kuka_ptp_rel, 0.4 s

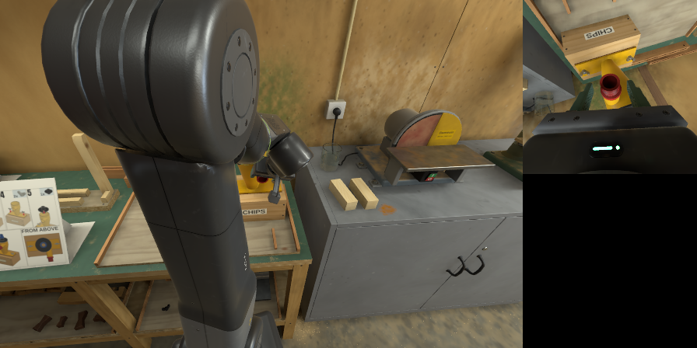R joints 32 10 103 42 38 -43, 455 -198 291, 67 7 -74, 19 95 26, 62. Torso joints 494. Base. Camera -86 -26 729, 76 -23 -60, -29 -96 0

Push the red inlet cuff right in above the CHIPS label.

PTP_REL {A1 -0.90, A2 2.13, A3 -0.53, A4 1.54, A5 -1.94, A6 -1.28}
